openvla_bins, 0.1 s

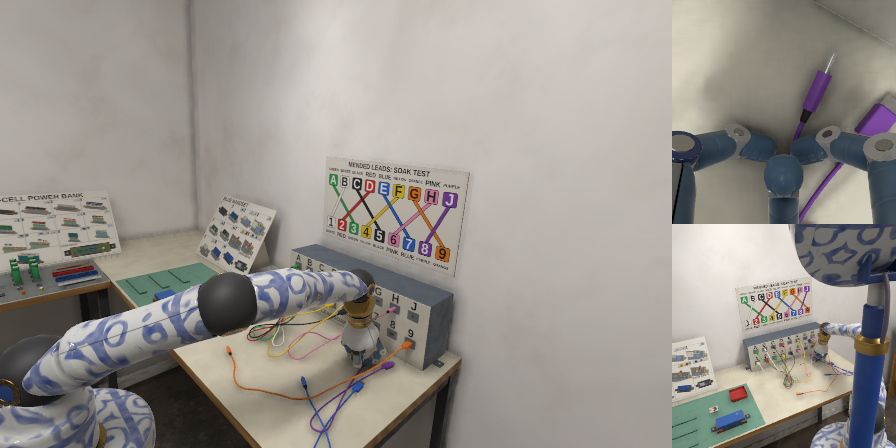R 64 362 894, 6 90 43, 66 29 -69, 17, tips 0 -15 132, 11 8 131, 18 -10 95. Base. Camera 561, 6 -97 -24

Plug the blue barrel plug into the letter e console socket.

128 128 128 128 128 128 32 128 128 128 128 128 128 128 128 128 128 128 128
